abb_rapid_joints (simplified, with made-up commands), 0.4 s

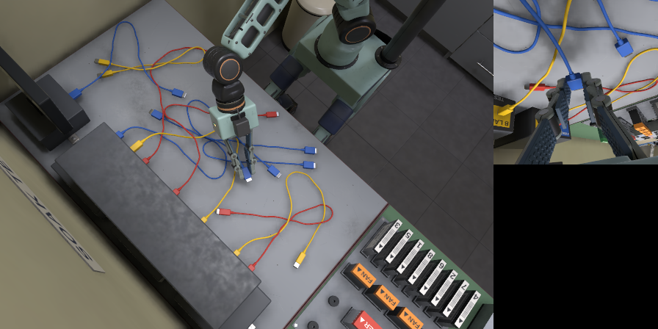R joints 37 26 39 98 23 52 -86, 569 93 891, 20 55 -81, -94 34 0, 19. Torso joints 163. Base. Camera 851 229 1786, -31 -15 -94, -69 71 12
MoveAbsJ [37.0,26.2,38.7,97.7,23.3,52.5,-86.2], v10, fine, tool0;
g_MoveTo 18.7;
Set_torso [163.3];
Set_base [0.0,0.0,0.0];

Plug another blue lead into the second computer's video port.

MoveAbsJ [32.2,20.6,33.6,103.7,27.3,35.6,-67.0], v100, fine, tool0;
g_MoveTo 0.0;
